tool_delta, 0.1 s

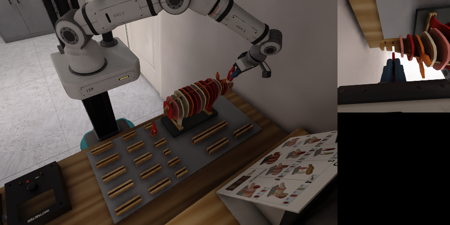R 322 528 716, -23 91 36, -84 0 -54, 5. Base. Camera 1495, 2 74 67, 100 -3 0

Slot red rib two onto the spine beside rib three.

R503500505500500500495 B500500500
